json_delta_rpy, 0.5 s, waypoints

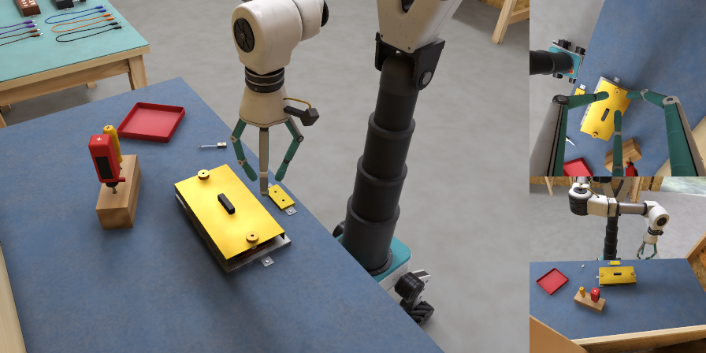R 508 101 245, -1 0 -100, 99 -17 0, 38, tips 0 -26 199, 22 13 198, -21 12 198. Base. Camera 884 592 808, -45 -59 -67, -79 61 0

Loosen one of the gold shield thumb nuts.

{"arm": {"position": {"x": 6.0, "y": -28.4, "z": -106.1}, "rotation": {"roll": -0.2, "pitch": -0.2, "yaw": -40.1}, "grip": 0.27, "thumb": {"thumb_x": 0.0, "thumb_y": -4.1, "thumb_z": 1.0}, "index": {"index_x": 4.8, "index_y": 2.9, "index_z": 1.4}, "middle": {"middle_x": -4.8, "middle_y": 2.9, "middle_z": 1.4}}, "base": {"forward": 0.0, "left": -0.1, "turn_left": 0.0}}
